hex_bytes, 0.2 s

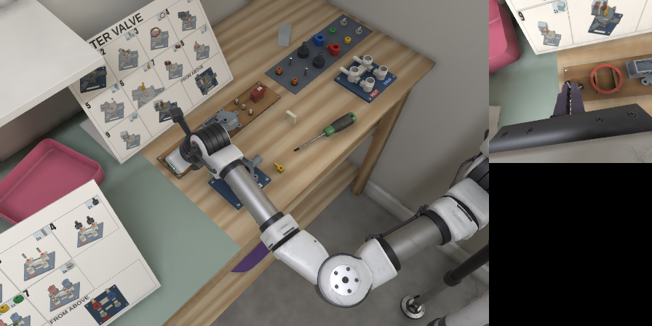R -172 869 584, -46 80 38, 64 1 76, 4. Base. Camera 931, 0 84 55, 100 0 0

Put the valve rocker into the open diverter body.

81C85869C7E5803822FFF800800800
